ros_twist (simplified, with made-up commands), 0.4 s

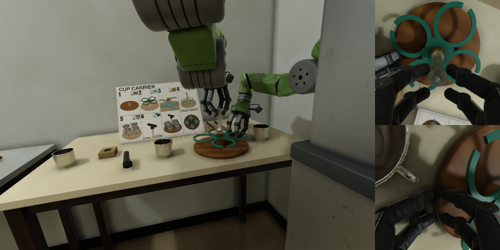R 468 -72 822, -23 39 -89, -46 76 46, 7, tips 18 -12 146, 18 11 147, -18 11 146, -18 -11 147. L 425 30 945, 0 0 -100, -28 96 0, 20, tips 19 18 147, 18 -18 147, -18 -18 147, -18 18 146. Base. Camera -211 277 1080, 95 -19 -26, -22 -97 -8

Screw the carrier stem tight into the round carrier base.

right_twist: {linear: {x: 0.000, y: 0.000, z: 0.000}, angular: {x: 0.00, y: 0.00, z: 0.00}}
right_gripper: {position: 0.000}
right_thumb: {thumb_x: 0.000, thumb_y: 0.000, thumb_z: 0.000}
right_index: {index_x: 0.000, index_y: 0.000, index_z: 0.000}
right_middle: {middle_x: 0.000, middle_y: 0.000, middle_z: 0.000}
right_ring: {ring_x: 0.000, ring_y: 0.000, ring_z: 0.000}
left_twist: {linear: {x: -0.023, y: 0.026, z: -0.001}, angular: {x: 0.00, y: 0.00, z: 2.09}}
left_gripper: {position: 0.020}
left_thumb: {thumb_x: 0.000, thumb_y: 0.000, thumb_z: 0.000}
left_index: {index_x: 0.000, index_y: 0.000, index_z: 0.000}
left_middle: {middle_x: 0.000, middle_y: 0.000, middle_z: 0.000}
left_ring: {ring_x: 0.000, ring_y: 0.000, ring_z: 0.000}
cmd_vel: {linear: {x: 0.000, y: 0.000}, angular: {z: 0.000}}
